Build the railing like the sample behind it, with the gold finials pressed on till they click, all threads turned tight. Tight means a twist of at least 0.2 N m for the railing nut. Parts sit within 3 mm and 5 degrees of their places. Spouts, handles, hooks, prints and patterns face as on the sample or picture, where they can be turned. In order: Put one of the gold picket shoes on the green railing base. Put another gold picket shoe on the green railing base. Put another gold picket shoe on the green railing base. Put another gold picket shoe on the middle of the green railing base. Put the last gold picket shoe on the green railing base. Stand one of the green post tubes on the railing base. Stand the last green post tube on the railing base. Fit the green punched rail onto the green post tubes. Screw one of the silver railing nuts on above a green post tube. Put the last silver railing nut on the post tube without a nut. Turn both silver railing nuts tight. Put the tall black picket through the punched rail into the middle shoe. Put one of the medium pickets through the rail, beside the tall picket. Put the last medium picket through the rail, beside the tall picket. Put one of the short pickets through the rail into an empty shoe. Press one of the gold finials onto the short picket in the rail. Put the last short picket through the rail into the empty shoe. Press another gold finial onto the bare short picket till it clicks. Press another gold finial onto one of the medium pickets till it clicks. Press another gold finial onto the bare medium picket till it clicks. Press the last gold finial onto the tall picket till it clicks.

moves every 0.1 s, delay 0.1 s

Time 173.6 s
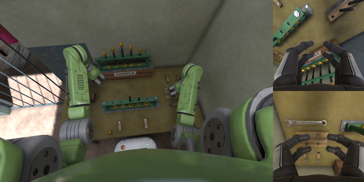C564 R567692339500600499401500486041t519472631i518529631m482528631r482472631e548640265 L438664350509599513415501553024t518520647i518480647m482480647r482520647e444621268

L447502494500498501500
L448502492500497501500
L448502491
L450502492500498501500
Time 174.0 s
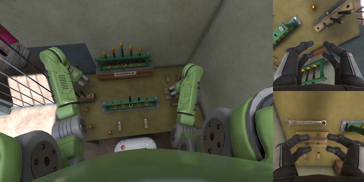C564 R567692339500600499401500486041t519472631i518529631m482528631r482472631e548640265 L414665348508599513414501550024t518520647i518480647m482480647r482520647e438620270

L458503493500498501500
L469506494500498501500
L483512496
L495516498
